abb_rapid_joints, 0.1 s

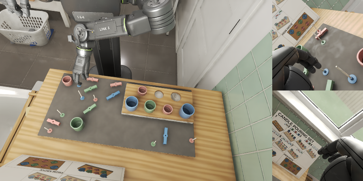R joints 162 5 -126 71 123 -81 62, 492 -26 508, 10 -6 -99, 97 -24 11, 81, tips 13 -10 103, 18 89 104, 3 90 105, -11 90 102, -24 88 86. L joints 109 16 -112 125 56 -69 102, 409 -41 97, 0 0 -100, -95 32 0, 58, tips 12 -4 105, 20 -74 105, 5 -75 105, -8 -34 56, -18 -33 50. Torso joints 705. Base. Camera 822 157 713, -48 7 -87, 3 100 6
T_ROB_R: MoveAbsJ [161.7,4.7,-125.7,71.5,123.1,-81.1,61.5], vmax, fine, tool0;
T_ROB_R: g_MoveTo 80.6;
T_ROB_R: Set_thumb [12.6,-10.3,103.3];
T_ROB_R: Set_index [17.7,89.0,104.3];
T_ROB_R: Set_middle [3.3,89.5,105.3];
T_ROB_R: Set_ring [-10.5,89.9,102.2];
T_ROB_R: Set_little [-23.7,87.9,85.8];
T_ROB_L: MoveAbsJ [108.7,15.5,-112.5,125.3,55.6,-68.9,102.1], vmax, fine, tool0;
T_ROB_L: g_MoveTo 58.2;
T_ROB_L: Set_thumb [12.1,-3.9,104.7];
T_ROB_L: Set_index [20.4,-74.5,105.5];
T_ROB_L: Set_middle [5.4,-74.9,105.1];
T_ROB_L: Set_ring [-8.2,-33.8,55.5];
T_ROB_L: Set_little [-17.9,-32.6,50.1];
Set_torso [705.1];
Set_base [0.0,0.0,0.0];

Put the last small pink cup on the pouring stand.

T_ROB_R: MoveAbsJ [161.7,4.8,-125.7,71.6,123.1,-81.0,61.6], vmax, fine, tool0;
T_ROB_L: MoveAbsJ [106.7,2.3,-110.5,116.2,57.3,-70.5,105.3], vmax, fine, tool0;
T_ROB_L: Set_thumb [11.5,-3.3,104.6];
T_ROB_L: Set_index [20.4,-74.3,105.5];
T_ROB_L: Set_middle [5.3,-75.0,105.5];
T_ROB_L: Set_ring [-8.3,-33.8,55.4];
T_ROB_L: Set_little [-17.6,-32.8,49.2];
Set_base [0.0,0.2,0.0];
